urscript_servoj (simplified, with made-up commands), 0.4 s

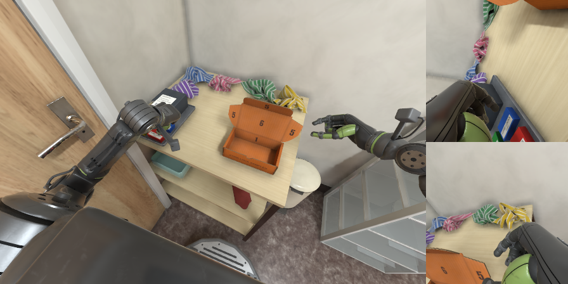R joints 38 54 -36 105 76 -40 57, 542 -157 956, 8 84 -53, 100 -10 -1, 21, tips 15 21 124, 16 72 125, 6 43 75, -10 40 66, -22 39 60. L joints 13 44 -8 134 21 -94 2, 430 333 895, 16 46 -87, -96 29 -3, 32, tips 15 -14 124, 15 -79 126, 6 -44 74, -10 -40 66, -22 -39 60. Torso joints 372. Base. Camera 93 26 1334, 59 22 -78, 35 -94 0
right: servoj([0.6696, 0.9347, -0.6336, 1.8392, 1.3255, -0.7008, 1.0035])
right: rq_move(198)
right: set_thumb([0.015, 0.021, 0.124])
right: set_index([0.016, 0.072, 0.125])
right: set_middle([0.006, 0.043, 0.075])
right: set_ring([-0.010, 0.040, 0.066])
right: set_little([-0.022, 0.039, 0.060])
left: servoj([0.2195, 0.7716, -0.1331, 2.3387, 0.3638, -1.6473, 0.0407])
left: rq_move(171)
left: set_thumb([0.015, -0.014, 0.124])
left: set_index([0.015, -0.079, 0.126])
left: set_middle([0.006, -0.044, 0.074])
left: set_ring([-0.010, -0.040, 0.066])
left: set_little([-0.022, -0.039, 0.060])
set_torso([0.372])
set_base([0.000, 0.000, 0.0000])

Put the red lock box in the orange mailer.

right: servoj([0.6689, 0.9317, -0.6354, 1.8373, 1.3225, -0.6992, 1.0034])
right: set_index([0.015, 0.072, 0.125])
right: set_ring([-0.011, 0.040, 0.066])
right: set_little([-0.022, 0.039, 0.059])
left: servoj([0.0258, 0.8125, 0.0211, 2.2425, 0.3065, -1.4552, 0.0469])
left: set_index([0.015, -0.078, 0.125])
left: set_middle([0.006, -0.043, 0.074])
left: set_ring([-0.010, -0.040, 0.065])
left: set_little([-0.021, -0.039, 0.059])
set_base([0.000, 0.000, -0.0001])
